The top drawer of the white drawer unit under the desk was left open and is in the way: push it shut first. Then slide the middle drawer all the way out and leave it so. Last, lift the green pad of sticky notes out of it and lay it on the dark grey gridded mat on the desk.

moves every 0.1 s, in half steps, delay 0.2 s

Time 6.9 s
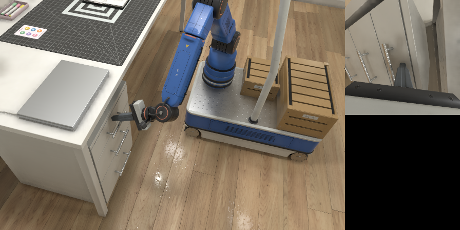C549 R443751460413544521468416543000

hold
hold
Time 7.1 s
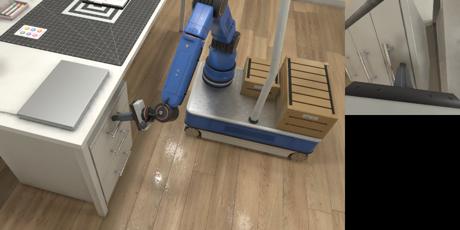C549 R443751460413544521468416543000

hold
hold
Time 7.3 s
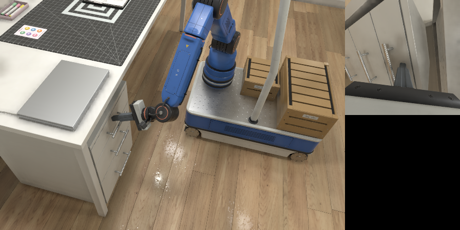C549 R443751460413544521468416543000

R494496502501500502500
R503494500503500500500
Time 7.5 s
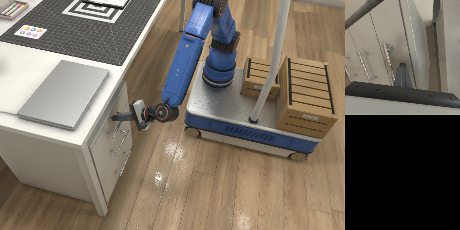C549 R443751460413544521468416543000

R516494498504498499500
R544494491506496498500
